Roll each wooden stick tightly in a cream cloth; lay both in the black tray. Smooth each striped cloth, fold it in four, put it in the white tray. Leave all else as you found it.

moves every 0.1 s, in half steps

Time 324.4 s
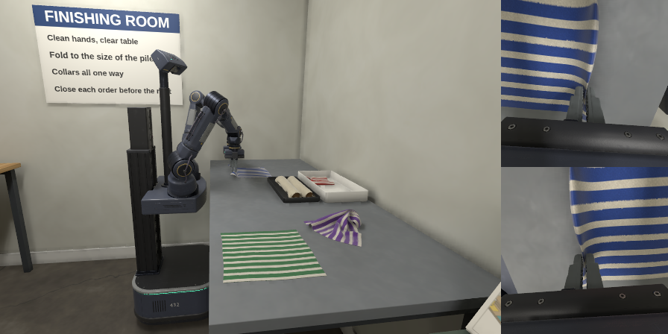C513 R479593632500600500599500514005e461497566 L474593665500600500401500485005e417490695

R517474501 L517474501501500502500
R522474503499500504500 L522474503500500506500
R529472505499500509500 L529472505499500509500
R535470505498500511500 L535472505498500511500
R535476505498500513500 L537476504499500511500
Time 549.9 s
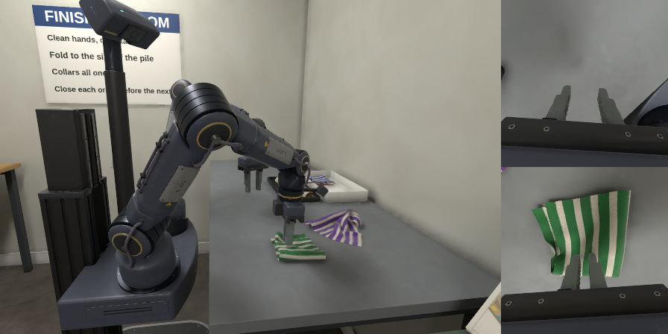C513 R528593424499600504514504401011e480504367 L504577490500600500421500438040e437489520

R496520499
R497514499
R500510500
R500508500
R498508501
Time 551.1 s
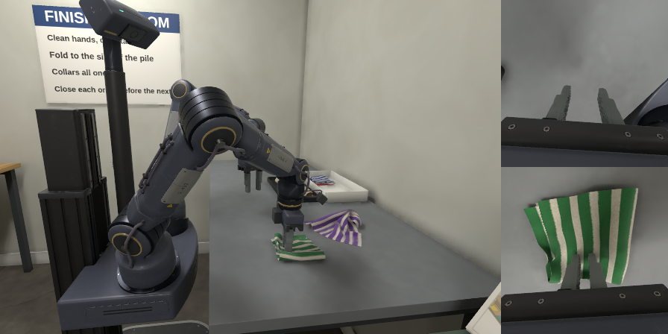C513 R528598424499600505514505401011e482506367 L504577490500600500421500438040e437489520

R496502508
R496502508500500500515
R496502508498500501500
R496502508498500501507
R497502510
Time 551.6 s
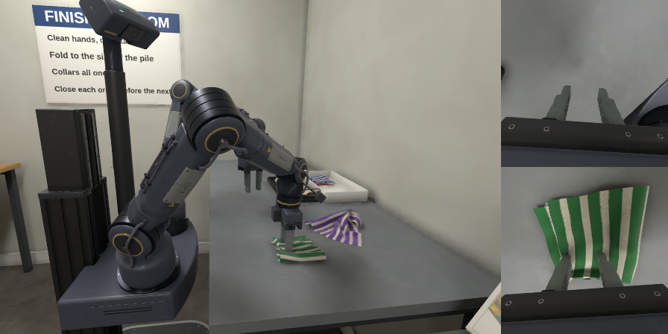C513 R527598426500600504514504401038e483506368 L504577491500600500421500438040e437489520

R496502508498500501507
R496502508
R496502508500500500507
R497502510
R497502510500500500507
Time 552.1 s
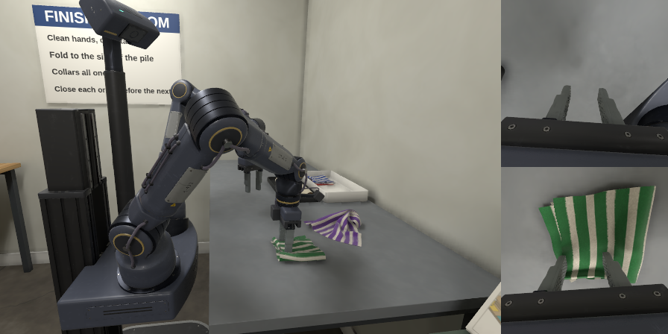C513 R527598428499600503514503401058e485506370 L504577490500600500421500438040e437489520

R497502510
R498502507500500500507
R497502510
R497502510500500500507
R497502510
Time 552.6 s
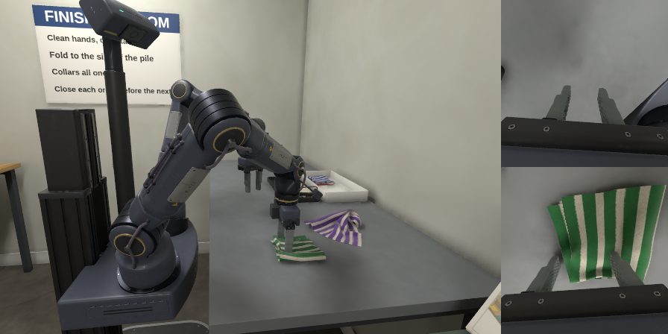C513 R527598431500600502514502401073e486506371 L504577491500600499421500438040e437489520

R498502507500500500500
hold
hold
hold
R498494501
R498486501502500499496
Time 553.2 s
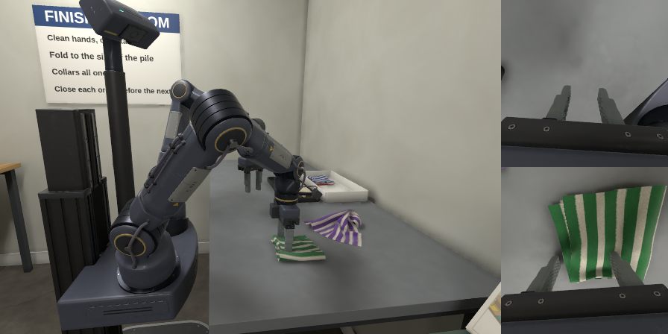C513 R526598431500600502514502401073e486506372 L504577490500600500421500438040e437489520

R499482498
R501482496500500500485
R509484490498500501500
R519486483497500499477
R527490474
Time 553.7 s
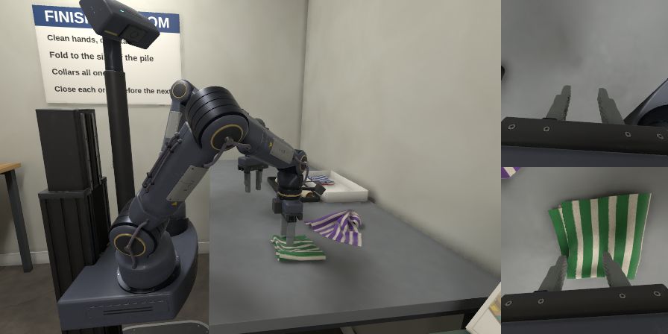C513 R529594429500600501514501401044e484505371 L504577491500600499421500438040e437489520

R532494470497500499494e509512489
R530500477
R523506488
R513512495
R506518500500500500500
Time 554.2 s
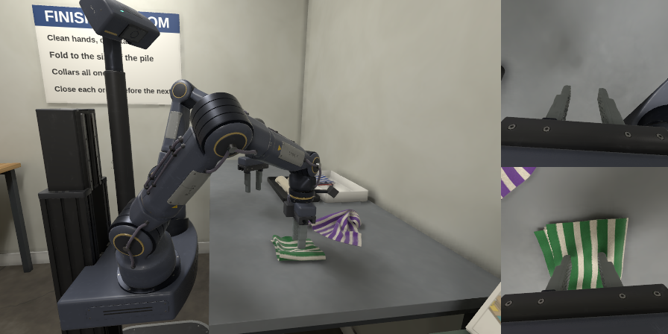C513 R536594424500600500514500401038e487508370 L504577490500600500421500438040e437489520

R503516501
R500512500
R498508501
R498506501500500500497
R498504501500500500509
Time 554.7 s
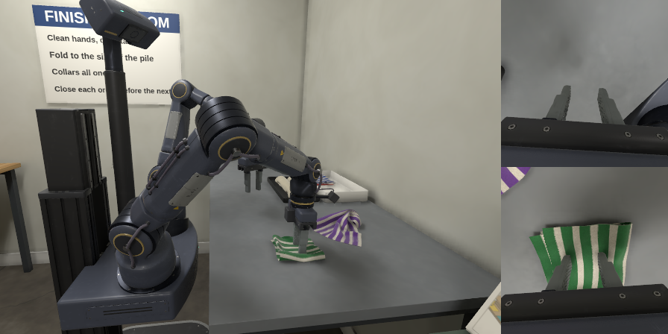C513 R537598424500600500514500401038e489509370 L504577490500600500421500438040e437489520

hold
R497502499
hold
hold
hold
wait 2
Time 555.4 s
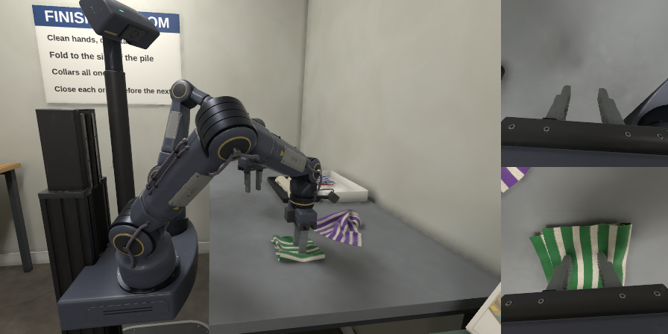C513 R536598424500600500514500401037e489509370 L504577490500600499421500438040e437489520

B496500500
B485500500
B470500500
B456500499
B448500499
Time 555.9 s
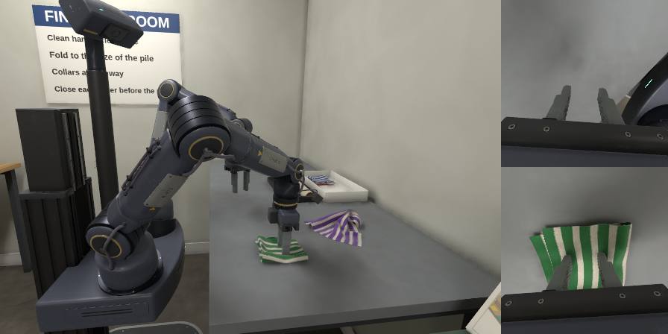C513 R521598422500600500514500401037e476509368 L489577488500600499421500438040e425489518

B446500500
B449500500
B456500499
B470500499
B484500500
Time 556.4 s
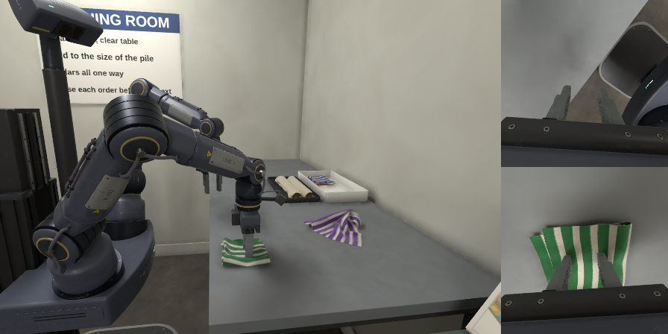C513 R499598418500600500514500401037e452509364 L467576485501600500421500438040e401489514

hold
hold
hold
hold
R489498499
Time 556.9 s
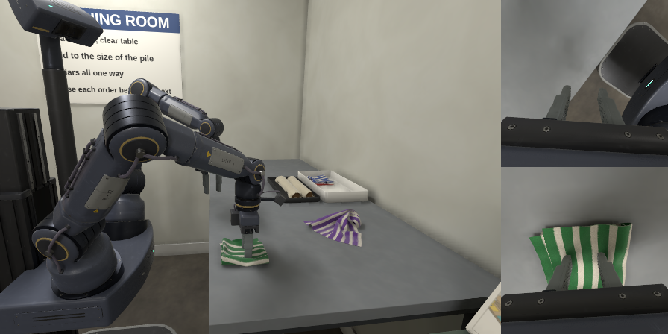C513 R499598419500600500514500401037e451509364 L467577485500600499421500438040e400489514

R481498500
R475498500
R473498501
R468500500
R465500501
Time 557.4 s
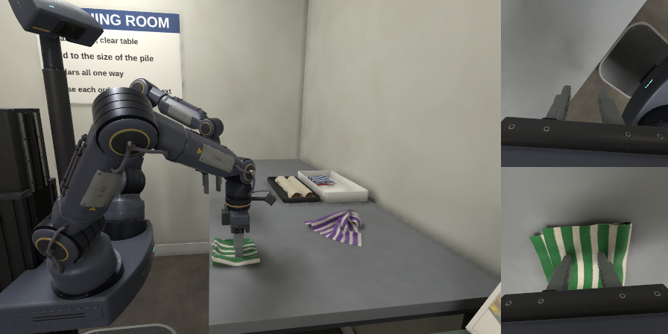C513 R492598419500600500514500401037e448507364 L467577485500600499421500438040e400489514

R465500501
R466498501
R468500500
R470500500
R477498500
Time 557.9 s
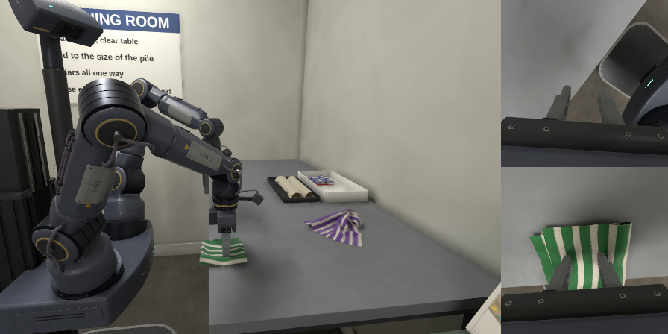C513 R484598419500600500514500401037e443503363 L467577485500600499421500438040e400489514

R481500500
R490500501
hold
hold
hold
R498490501 L496500495501504497500
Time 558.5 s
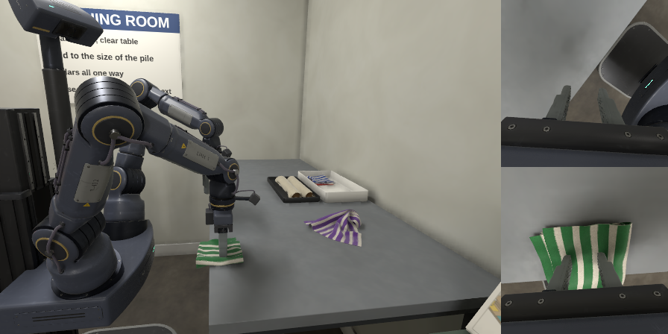C513 R482598419500600500514500401037e442502363 L467577485500600500421500439040e400489514

R498478501 L494502489501508496504
R500470500 L492502484501512496500
R499468498499498498500 L492502482502514493507
R502468493499496498500 L490504476503514490500
R505468484500494500500 L490504470504516488504
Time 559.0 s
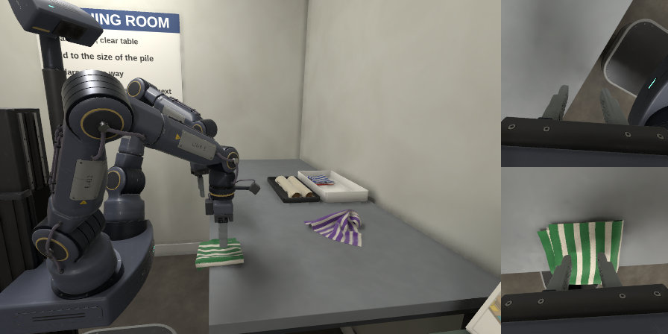C513 R483591418501600500515500401037e437500363 L465578480506600501415506447047e398489514

R513470464500486500500 L487506462506518485500
R520468447500478500500e475498475 L486508452506520481505
R524468428500472500500e471500472 L485508444507520477500
R527470419500468500500 L486510439508520474504
R530472416500466500500 L486510439508520474500
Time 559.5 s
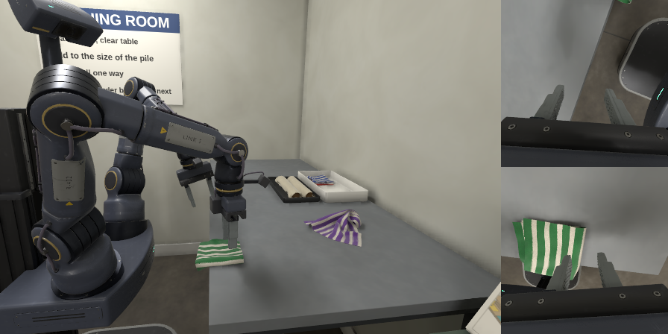C513 R489582400500600500539500408037e430499357 L461581465528596505410528467060e396488512

R531474411500462500500 L486512435508518474503
R527478419498464501500 L491512437506514475500
R527482425497466499500 L493512437506512475503
R527484432499466498500 L495512436509510476500
R524486433500464500500 L496512434509508476500
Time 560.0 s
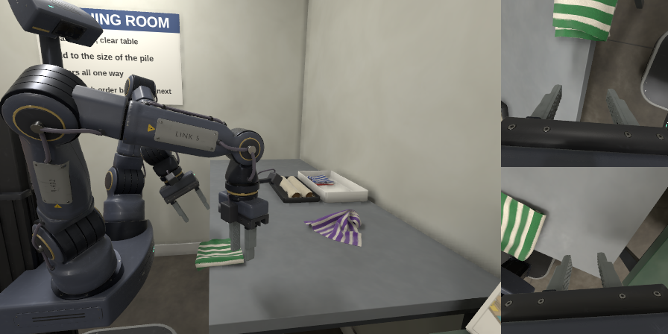C513 R497577379500600501567500426037e426500352 L460584448550586508416550480066e401487501

R524490435498464501500 L498514433509508476500
R524490435497462499500e509516476 L498516433507508477504
R522490440499464498500 L500516437507506477500
R519492445500466500500 L501514441505504477500
R516492454498470501500 L501516447504504482500
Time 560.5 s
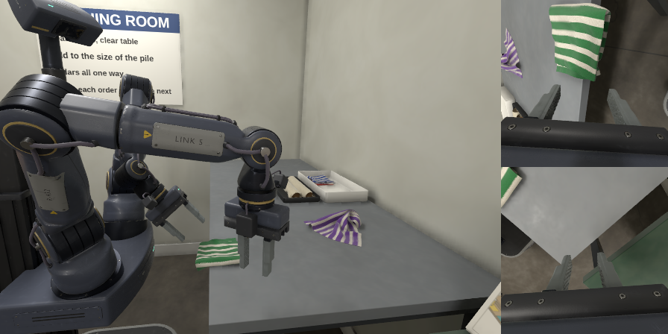C513 R504575362500600501588500452037e427504347 L460589430568573510428568489070e406488478

R512494460498474501500 L503518454503502484500
R510494467499476498500 L506522462502500487500
R507496472499476498500 L509526465502500487500
R507496477500478500500 L511526471502500489500
R506496481500482500500 L511526475501502491500
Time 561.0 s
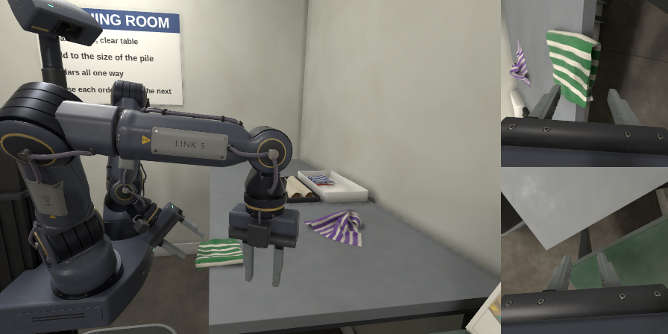C513 R507574354500600501596500473037e429506344 L463595420576564511437577491070e408494460

R506496485499486498500 L510522480500502494500
R501498489498488501500 L506518485500500494500
R500498494 L501508491
hold
hold
L499500503
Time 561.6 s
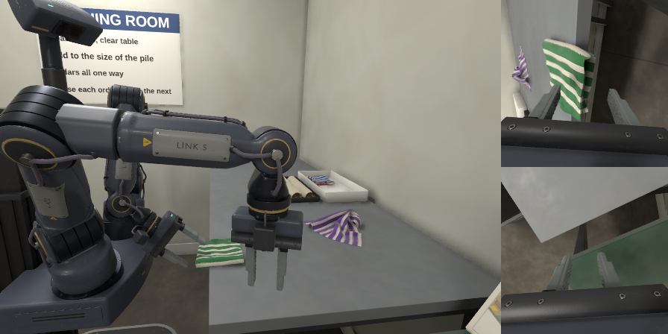C513 R507574352500600500598500479037e430507343 L464599417578561511439579491070e409498453

hold
hold
R497498503
hold
R497496503
hold
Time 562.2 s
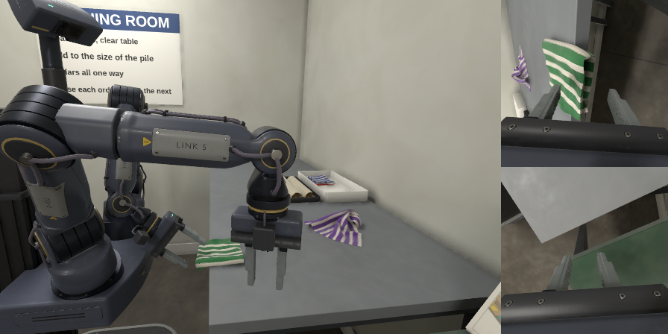C513 R507574352500600500598500479037e430507343 L464599417578561511439579491070e409498453

hold
hold
L504502501500500500505
L511506501500500500510
L516510503
L520510504500500500511
